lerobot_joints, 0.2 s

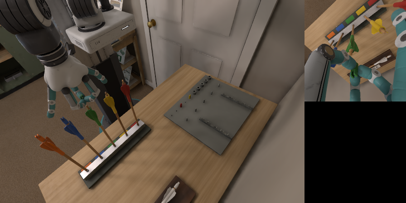R joints 35 22 99 0 59 -33, 501 -303 384, 0 0 -100, 100 -3 0, 7, tips 0 -11 132, 89 -29 145, 6 9 132, -7 10 132, -97 -31 142. Torso joints 829. Base. Camera 889 -358 718, -50 41 -76, 72 68 -11
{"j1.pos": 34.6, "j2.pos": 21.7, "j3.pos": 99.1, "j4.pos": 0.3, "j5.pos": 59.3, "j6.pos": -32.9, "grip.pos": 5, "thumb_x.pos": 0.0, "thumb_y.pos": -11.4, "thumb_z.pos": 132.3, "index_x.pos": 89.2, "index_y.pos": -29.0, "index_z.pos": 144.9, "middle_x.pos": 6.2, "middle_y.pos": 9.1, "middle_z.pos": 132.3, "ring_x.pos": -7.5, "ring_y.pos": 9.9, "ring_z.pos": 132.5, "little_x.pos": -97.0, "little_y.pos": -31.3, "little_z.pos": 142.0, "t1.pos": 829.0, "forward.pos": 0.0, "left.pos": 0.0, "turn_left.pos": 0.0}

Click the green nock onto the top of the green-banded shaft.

{"j1.pos": 35.3, "j2.pos": 22.2, "j3.pos": 99.4, "j4.pos": -0.3, "j5.pos": 58.5, "j6.pos": -33.9, "grip.pos": 0, "thumb_x.pos": 0.0, "thumb_y.pos": -6.3, "thumb_z.pos": 127.4, "index_x.pos": 89.6, "index_y.pos": -29.2, "index_z.pos": 144.9, "middle_x.pos": 2.6, "middle_y.pos": 5.0, "middle_z.pos": 128.9, "ring_x.pos": -3.8, "ring_y.pos": 5.0, "ring_z.pos": 128.0, "little_x.pos": -100.4, "little_y.pos": -32.4, "little_z.pos": 139.7, "t1.pos": 829.1, "forward.pos": 0.0, "left.pos": 0.1, "turn_left.pos": 0.0}
